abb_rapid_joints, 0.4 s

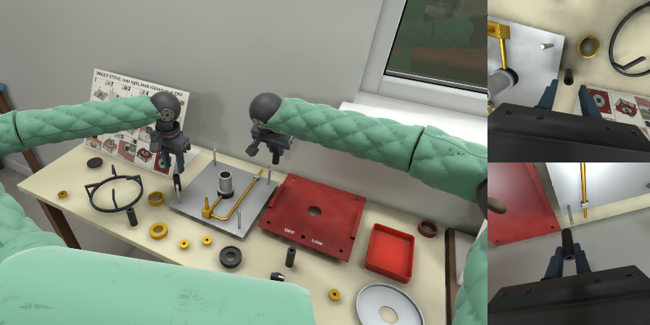R joints 107 -2 -96 91 -102 78 -96, 717 337 169, 47 10 -88, -21 98 0, 21. L joints 45 99 -41 125 97 -90 42, 509 576 101, 0 0 -100, -22 98 0, 41. Torso joints 459. Base. Camera 68 -67 731, 60 49 -63, 64 -76 2
T_ROB_R: MoveAbsJ [107.4,-1.8,-96.1,91.3,-101.6,78.4,-96.3], vmax, fine, tool0;
T_ROB_R: g_MoveTo 20.6;
T_ROB_L: MoveAbsJ [45.4,99.0,-41.2,125.2,97.3,-89.7,41.9], vmax, fine, tool0;
T_ROB_L: g_MoveTo 40.6;
Set_torso [459.3];
Set_base [0.0,0.0,0.0];

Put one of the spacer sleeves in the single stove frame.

T_ROB_R: MoveAbsJ [107.2,-3.3,-96.1,90.1,-101.6,78.4,-96.4], vmax, fine, tool0;
T_ROB_R: g_MoveTo 17.3;
